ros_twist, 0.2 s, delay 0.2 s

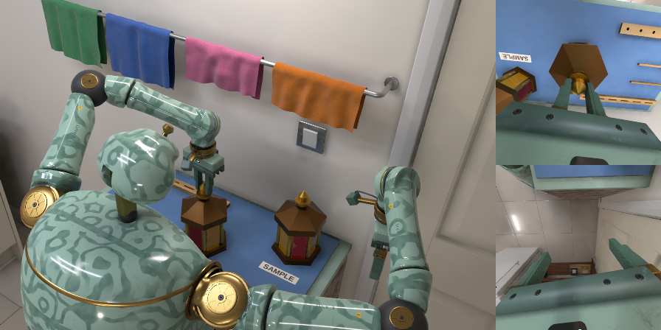R 410 -434 274, 0 -1 -100, 98 20 0, 110. L 441 78 223, 0 0 -100, 13 99 0, 26. Base. Camera -446 -561 1119, 70 39 -60, 52 -86 4

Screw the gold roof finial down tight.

right_twist: {linear: {x: 0.000, y: 0.000, z: 0.000}, angular: {x: 0.00, y: 0.00, z: 0.00}}
right_gripper: {position: 0.110}
left_twist: {linear: {x: 0.000, y: 0.000, z: 0.000}, angular: {x: 0.00, y: 0.00, z: -0.02}}
left_gripper: {position: 0.022}
cmd_vel: {linear: {x: 0.000, y: 0.000}, angular: {z: 0.00}}
